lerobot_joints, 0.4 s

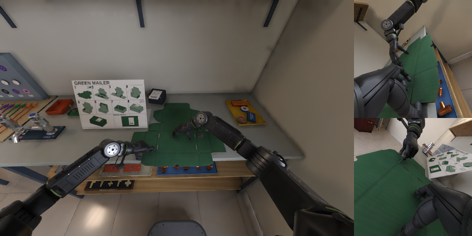R joints 49 22 -58 71 79 -61 -49, 549 -33 12, 2 4 -100, 17 98 4, 81, tips 12 -11 103, 18 89 104, 3 90 105, -11 90 102, -24 88 86. L joints 15 50 -36 108 75 -47 -37, 443 162 4, 9 -16 -98, -46 87 -19, 33, tips 12 -8 91, 13 -70 93, 5 -37 63, -8 -34 56, -18 -33 50. Torso joints 781. Base. Head 0 45. Camera 128 0 595, 71 0 -70, 0 -100 0
{"right_j1.pos": 49.4, "right_j2.pos": 21.9, "right_j3.pos": -57.6, "right_j4.pos": 71.5, "right_j5.pos": 78.7, "right_j6.pos": -61.4, "right_j7.pos": -49.1, "right_grip.pos": 100, "right_thumb_x.pos": 12.2, "right_thumb_y.pos": -11.4, "right_thumb_z.pos": 102.9, "right_index_x.pos": 17.7, "right_index_y.pos": 89.0, "right_index_z.pos": 104.3, "right_middle_x.pos": 3.1, "right_middle_y.pos": 89.8, "right_middle_z.pos": 104.8, "right_ring_x.pos": -10.5, "right_ring_y.pos": 89.9, "right_ring_z.pos": 102.2, "right_little_x.pos": -23.7, "right_little_y.pos": 87.9, "right_little_z.pos": 85.8, "left_j1.pos": 15.1, "left_j2.pos": 49.9, "left_j3.pos": -35.7, "left_j4.pos": 107.6, "left_j5.pos": 74.8, "left_j6.pos": -47.2, "left_j7.pos": -36.8, "left_grip.pos": 41, "left_thumb_x.pos": 11.7, "left_thumb_y.pos": -7.9, "left_thumb_z.pos": 91.4, "left_index_x.pos": 13.1, "left_index_y.pos": -70.3, "left_index_z.pos": 92.9, "left_middle_x.pos": 5.0, "left_middle_y.pos": -36.8, "left_middle_z.pos": 62.5, "left_ring_x.pos": -8.4, "left_ring_y.pos": -33.7, "left_ring_z.pos": 55.6, "left_little_x.pos": -18.2, "left_little_y.pos": -32.8, "left_little_z.pos": 50.1, "t1.pos": 781.3, "forward.pos": 0.0, "left.pos": 0.0, "turn_left.pos": 0.0, "pan.pos": -0.3, "tilt.pos": 44.9}

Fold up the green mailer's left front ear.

{"right_j1.pos": 48.7, "right_j2.pos": 21.1, "right_j3.pos": -57.8, "right_j4.pos": 69.2, "right_j5.pos": 79.1, "right_j6.pos": -60.9, "right_j7.pos": -50.8, "right_grip.pos": 91, "right_thumb_x.pos": 15.2, "right_thumb_y.pos": -2.3, "right_thumb_z.pos": 105.9, "right_index_x.pos": 17.8, "right_index_y.pos": 89.0, "right_index_z.pos": 104.3, "right_middle_x.pos": 3.1, "right_middle_y.pos": 91.8, "right_middle_z.pos": 106.8, "right_ring_x.pos": -10.6, "right_ring_y.pos": 89.9, "right_ring_z.pos": 102.2, "right_little_x.pos": -23.7, "right_little_y.pos": 87.8, "right_little_z.pos": 85.8, "left_j1.pos": 16.6, "left_j2.pos": 49.6, "left_j3.pos": -35.7, "left_j4.pos": 110.1, "left_j5.pos": 72.8, "left_j6.pos": -49.0, "left_j7.pos": -32.7, "left_grip.pos": 41, "left_thumb_x.pos": 13.8, "left_thumb_y.pos": -8.0, "left_thumb_z.pos": 92.7, "left_index_x.pos": 13.1, "left_index_y.pos": -70.5, "left_index_z.pos": 92.9, "left_middle_x.pos": 5.0, "left_middle_y.pos": -36.7, "left_middle_z.pos": 63.1, "left_ring_x.pos": -8.5, "left_ring_y.pos": -34.3, "left_ring_z.pos": 55.3, "left_little_x.pos": -17.9, "left_little_y.pos": -32.0, "left_little_z.pos": 49.9, "t1.pos": 780.0, "forward.pos": 0.1, "left.pos": 0.0, "turn_left.pos": 0.0, "pan.pos": -0.3, "tilt.pos": 44.8}
